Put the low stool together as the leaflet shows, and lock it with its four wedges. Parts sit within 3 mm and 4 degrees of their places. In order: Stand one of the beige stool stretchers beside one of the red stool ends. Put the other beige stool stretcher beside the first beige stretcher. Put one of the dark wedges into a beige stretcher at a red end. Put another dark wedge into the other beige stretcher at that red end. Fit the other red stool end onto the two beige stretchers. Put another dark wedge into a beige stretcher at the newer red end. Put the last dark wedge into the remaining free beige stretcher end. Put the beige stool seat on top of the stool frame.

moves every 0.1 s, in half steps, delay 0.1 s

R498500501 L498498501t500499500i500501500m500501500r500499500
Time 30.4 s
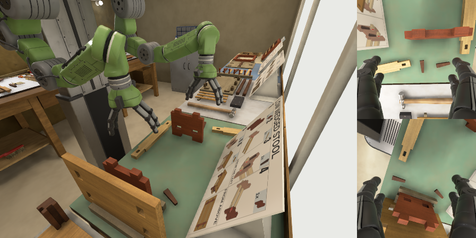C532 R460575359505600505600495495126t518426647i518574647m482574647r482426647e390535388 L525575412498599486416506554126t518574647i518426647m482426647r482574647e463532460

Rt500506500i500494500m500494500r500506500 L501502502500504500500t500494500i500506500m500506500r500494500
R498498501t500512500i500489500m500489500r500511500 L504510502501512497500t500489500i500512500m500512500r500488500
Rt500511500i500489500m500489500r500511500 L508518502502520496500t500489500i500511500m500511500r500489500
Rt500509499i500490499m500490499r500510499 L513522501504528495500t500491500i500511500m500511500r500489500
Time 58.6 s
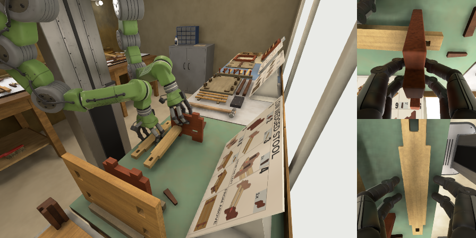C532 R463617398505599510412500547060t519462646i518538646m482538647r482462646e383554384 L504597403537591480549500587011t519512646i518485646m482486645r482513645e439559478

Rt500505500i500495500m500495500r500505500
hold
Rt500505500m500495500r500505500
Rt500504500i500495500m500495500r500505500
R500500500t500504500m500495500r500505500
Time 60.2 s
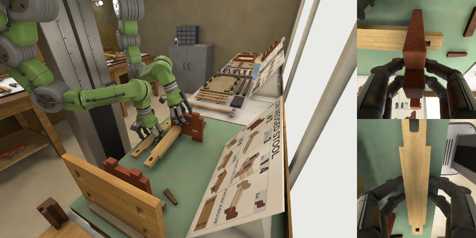C532 R463617398505599510412500547042t519470646i518528647m482529647r482470647e383554384 L504597403537591480549500587011t519512646i518486646m482486645r482513645e439559478

Rt500520494i500472489m500470489r500529490
Rt500531487i500457478m500457478r500544478
R500488500t500533485i500455475m500455475r500546475
R499468498t500532486i500455476r500546476
R494446487500502500500r500545476
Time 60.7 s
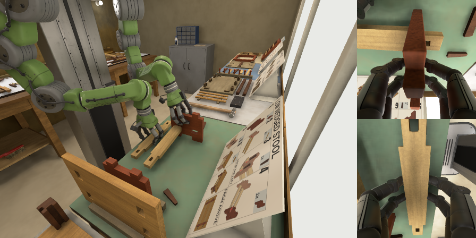C532 R463616398505599509412500547037t519473645i518526646m482526646r482473646e383553384 L504597403537591480549500587011t519512646i518486646m482486645r482513645e439559478

R484428469500506500500
R475422454500508500500
R467424440500510500500
R465426432500510500500e479480523 Le498498501
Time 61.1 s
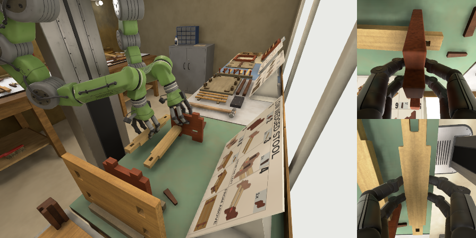C532 R459601391506599510414500551037t519473645i518526646m482526646r482473646e378548386 L504597403537591480549500587011t519512646i518486646m482486645r482513645e439559478

R465426430499510503500e491484526
R472428430499512503500e503474527 Le499496503
R483428427498514501500
R503432426498516501500
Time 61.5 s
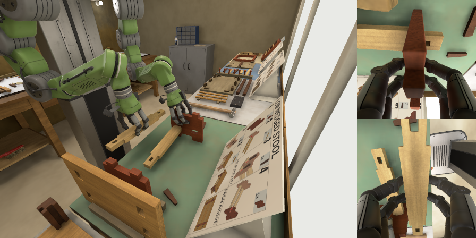C532 R453587377507599510418500557037t519473645i518526646m482526646r482473646e377545390 L504597403537591480549500587011t519512646i518486646m482486645r482513645e439558478

R532438428499518503500
R560450438499518503500
R583468455498516501500
R596482467499514498500
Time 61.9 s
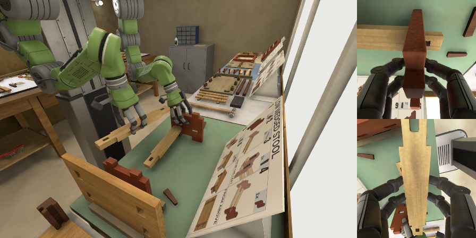C532 R461574362507599509427499568037t519473645i518526646m482526646r482473646e394537386 L504597403537591480549500587011t519512646i518486646m482486645r482513645e439558478

R603492477499512498500
R603498485499512498500e591500463
R599500487499512498500e583494469 Lt500471483i500544469r500460474
R584500490501510497500e570492475
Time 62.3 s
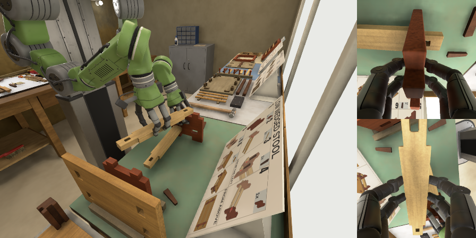C532 R482573357507599508433498575037t519473645i518526646m482526646r482473646e414536378 L504597403537591480549499587011t519512646i518486646m482486645r482513645e439558478

R560498493499506496500e548494485
R534498497498504497500
R513498501
hold
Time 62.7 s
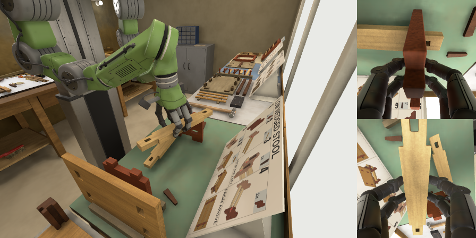C532 R494573355507599507437499577037t519473645i518526646m482526646r482473646e421535376 L504597403537591480549500587011t519512646i518486646m482486645r482513645e439558478

R498498501501500497500 L498502501
hold
hold
R500518500501500497500
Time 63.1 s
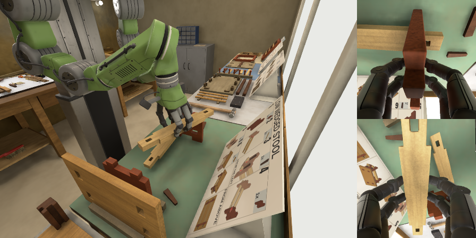C532 R494573355509599508437500577037t519473645i518526646m482526646r482473646e420536376 L504597403537591480549500587011t519513646i518486646m482486645r482513645e439558478

R500540500
R500558500501498497500
R498568501
R498574501
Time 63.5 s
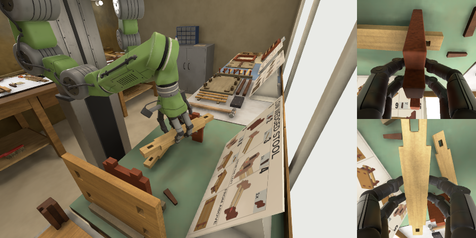C532 R494583355510599508436500577037t519473645i518526646m482526646r482473646e419542377 L504597403537591480549500587011t519513646i518486646m482486645r482513645e439558478

R499576503
R499576503
R497572502501498497500
R497560502501490497500
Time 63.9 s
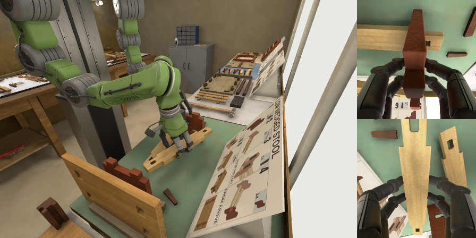C532 R494599355510599508436500577037t519473645i518526646m482526646r482473646e417549377 L504597403537591480549500587011t519513646i518486646m482486645r482513645e439558478

R492544503499478498500
R491524504500470500500
R492510506500468500500
R493500504499468498500
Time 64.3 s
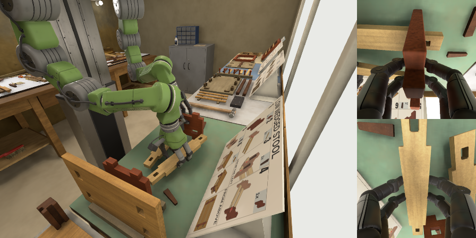C532 R493607355509599510426500567037t519473645i518526646m482526646r482473646e416550377 L504597403537591480549500587011t519513646i518486646m482486645r482513645e439558478

R492498506499472498500
R493498504500478500500
R495498503500486500500
R497498502500492500500
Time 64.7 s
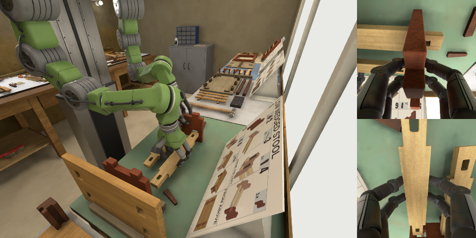C532 R492608356507599511413500549037t519473645i518526646m482526646r482473646e416550377 L504597403537591480549500587011t519513646i518486646m482486645r482513645e439558478

hold
hold
R500498500
hold
R503496508
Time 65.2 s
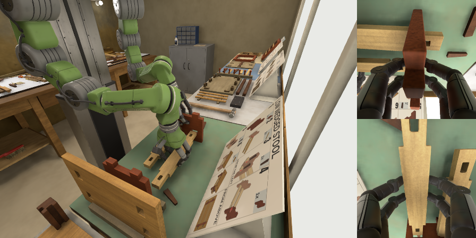C532 R492608356506599511412500547037t519473645i518526646m482526646r482473646e416550377 L504597403537591480549500587011t519513646i518486646m482486645r482513645e439558478

R506496516501502502500
R507496517
R507498514
R504498509
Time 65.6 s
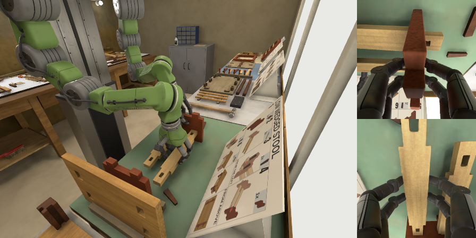C532 R493607359506599512412499548037t519473645i518526646m482526646r482473646e417549378 L504597403537591480549500587011t519513646i518486646m482486645r482513645e439558478

hold
hold
hold
R509496518
R518496534
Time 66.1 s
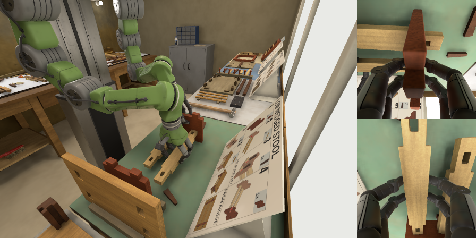C532 R493607360506599512412499548037t519473645i518526646m482526646r482473646e417549378 L504597403537591480549500587011t519513646i518486646m482486645r482513645e439558478

R520498542
R520498542502500499500
R515496533
R510496522
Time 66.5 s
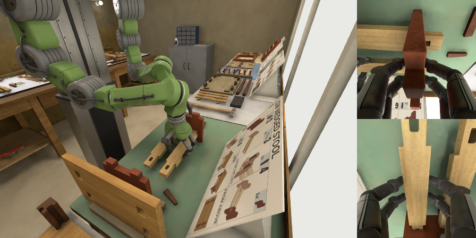C532 R498607368506599512412499548037t519473645i518526646m482526646r482473646e420549379 L504597403537591480549500587011t519512646i518486646m482486645r482513645e439558478

R503498512
R501498504
hold
hold
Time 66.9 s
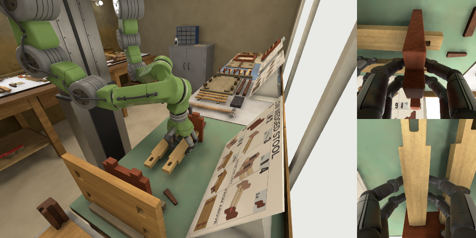C532 R499607370506599512412499548037t519473645i518526646m482526646r482473646e420549380 L504597403537591480549499587011t519513646i518486646m482486645r482513645e439558478

R499498503500500500500t500517494i500475491m500475491r500525491 L498502501498500501500
Rt500499500i500499500m500499500r500501500
Ri500501500m500501500r500499500
Rt500499500i500501500m500501500r500499500
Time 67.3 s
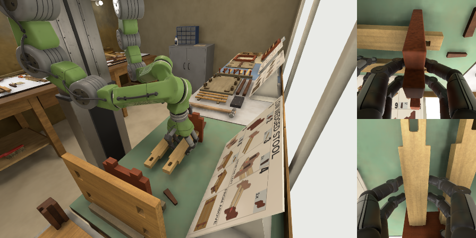C532 R499607370506599512412499548040t519471646i518527646m482528646r482471646e421549380 L504597403537591480549500587011t519513646i518486646m482486645r482513645e439558478

R498500501t500499500i500501500m500501500r500499500
R498496501t500498500i500502500m500502500r500499500
R496476498t500493500i500509500m500509500r500493500
R494454494i500508500m500508500
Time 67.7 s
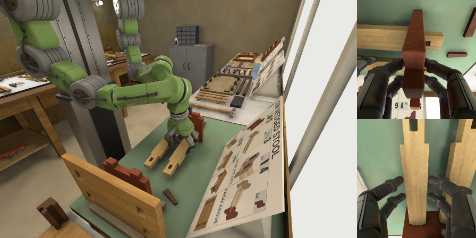C532 R499606370506599512412499548045t519469646i518530646m482530646r482470646e421549380 L504597403537591479549500587011t519512645i518486646m482486645r482513645e439558478

R491430487497502495500t500496501
R488414482492502488500 L498502501
R483412478487502480500 L496502498505500497500
R481418474482504473500e446490512 L494502492508500494500e504502495
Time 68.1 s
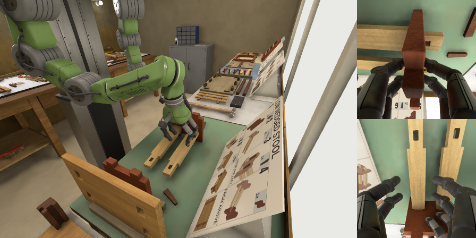C532 R497588366515599507413510549057t519463647i518537646m482537646r482464646e415546380 L504597403537591481549498587011t519512645i518486646m482486645r482513645e439558478

R479426473478506471500 L492500488512500492500e512500485
R481432474479504473500 L491500487514500493500e514498481
R485448481486502478500 L492500488513500494500e512498482
R490464485491502487500e482504505 L494500492508500494500e508496487
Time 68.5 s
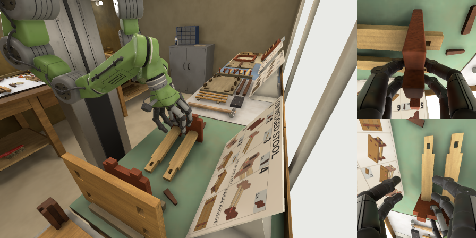C532 R494574361534594493419533548057t519463647i518537646m482537646r482463646e404546383 L503597401542590490548487587011t519513646i518486646m482486645r482513645e442558474

R496482493496502493500e489502502 L497500495505500497500e502500496
Le501502497
R498500501 L498498501
hold
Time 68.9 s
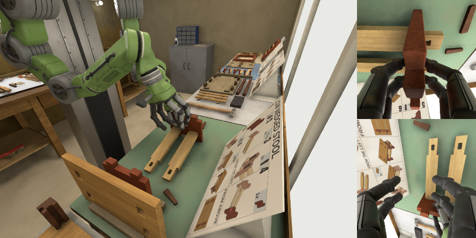C532 R494572360537593491420536548057t519463647i518537646m482537646r482463646e403546384 L502597400543590492548484586011t519513646i518486646m482486645r482513645e443558473

Rt500503500i500498500m500497500r500503500 Lt500477488i500536478m500534479r500469483
Rt500509500i500492500m500492500r500508500 Lt500492497i500514495m500513495r500488496
Rt500512500i500488500m500488500r500512500 Lt500501500i500500501m500500501r500500501
Rt500512500i500488500m500488500r500512500 Lt500501500i500499500m500499500r500501500
Rt500505500i500494500m500495500r500505500 Lt500501499i500499499m500499499r500501499
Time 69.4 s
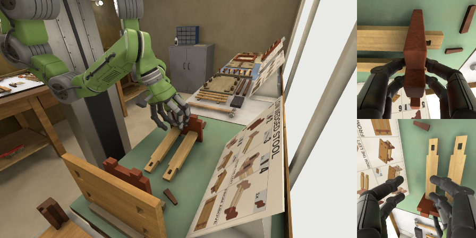C532 R493572359537593491420536548039t519474647i518528646m482528646r482472646e403546383 L502597400543590492548485586015t519515646i518484647m482484647r482515647e443558473

Rt500503500i500496500m500495500r500504500 Lt500501499i500498499m500499499r500501499
Rt500504499i500497499m500496499r500504499 Lt500505500i500495500m500495500r500505500
Rt500511496i500486495m500485495r500515495 Lt500509500i500491500m500491500r500510500
Rt500502500i500499500m500498500r500501500 Lt500508501i500493501m500493501r500508501
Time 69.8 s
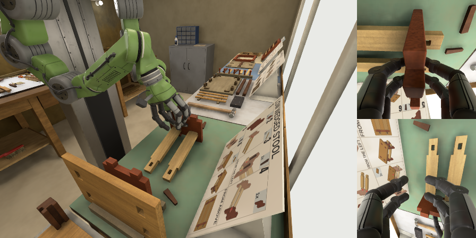C532 R494572359537593491420536548028t519479647i518523646m482522646r482478646e403546383 L502597400543590492548485586020t519517646i518481646m482482646r482517646e443558473

Rt500496501i500502502m500503502r500497502 Li500496500
L497496502i500499500
L489480502
Rm500501500 L479458504
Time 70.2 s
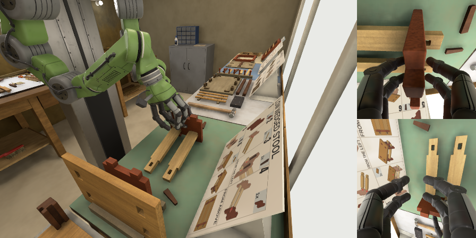C532 R494572359537593491420536548025t519480646i518521646m482520647r482480646e403546383 L502597400543590492548485586034t519525646i518475646m482475647r482525647e442558473

L467434508
L462420508497498502500
L476428507491490511500
L493448504482484519500
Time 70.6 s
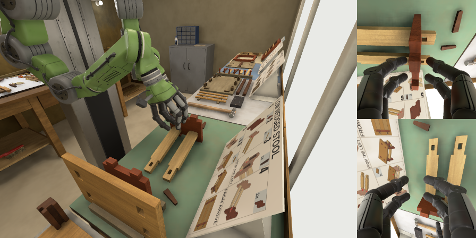C532 R494572359537593491420536548026t519479646i518521647m482521647r482479647e403546383 L496583401542590490547487587034t519525646i518475646m482475647r482525647e442554474

L509468506478478522500
L517482511479474519500
L524494515482470517500
L530502521484468513500
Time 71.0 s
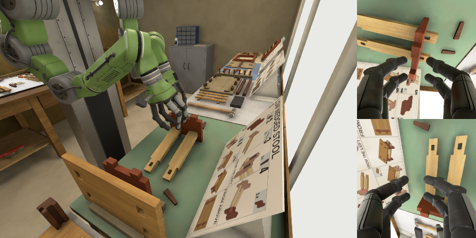C532 R494572359537593491420536548026t519479646i518521647m482521647r482479647e403546383 L498577403531593482532507594034t519525646i518475646m482475647r482525647e443554472

L533506524488466511500
L535512527491464508500
L536516529492462506500
L537520531493462504500
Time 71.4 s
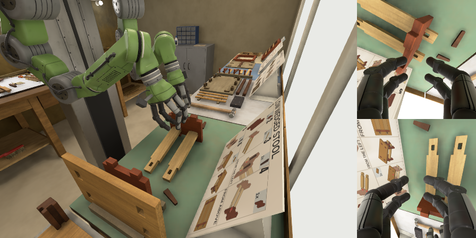C532 R494572359537593491420536548026t519479646i518521647m482521647r482479647e403546383 L505579408529594482506517598034t519525646i518475646m482475647r482525647e443556472

L534522530496462505500
L534524530499462506500
L532526529500462507500
L532526529502462506500
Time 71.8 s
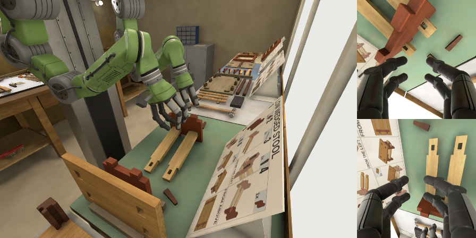C532 R494572359537593491420536548026t519479646i518521647m482521647r482479647e403546383 L512583413529595486481520596034t519525646i518475646m482475647r482525647e444557471

L530528528502464506500
L528530527503464508500
L528530527504462507500
L525530527504462507500
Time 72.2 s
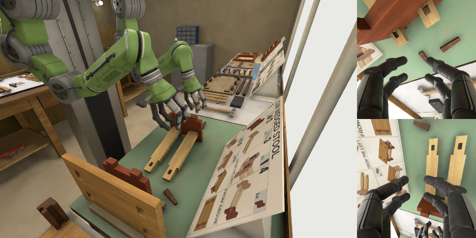C532 R494572359537593491420536548026t519479646i518521647m482521647r482479647e403546384 L520591420525597496451516586034t519525646i518475646m482475647r482525647e449558468

L525530527506464508500
L527532526506464508500
L526532524506462508500
L525532527506462508500
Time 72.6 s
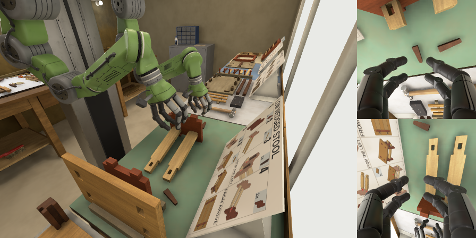C532 R494572359537593491420536548026t519479646i518521647m482521647r482479647e403546384 L525597425520598505431510572034t519525646i518475646m482475647r482525647e453558465

L524532525506466508500
L521530524504468507500
L515522519505474504500
L512514514505482504500
